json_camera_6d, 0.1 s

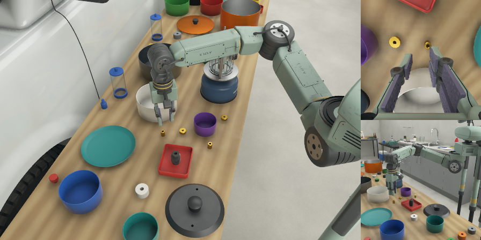R -52 -10 1085, 2 70 71, -98 16 -13, 29. Base. Camera 847, -1 -70 -71
{"arm": {"position": [-0.052, -0.010, 1.085], "rotation": [0.203, 0.696, -0.689, -0.979, 0.159, -0.127], "gripper": 0.029}, "base": [0.000, 0.000, 0.000]}

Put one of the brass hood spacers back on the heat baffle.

{"arm": {"position": [-0.062, 0.016, 1.095], "rotation": [0.203, 0.697, -0.688, -0.979, 0.155, -0.132], "gripper": 0.029}, "base": [0.000, 0.000, 0.000]}
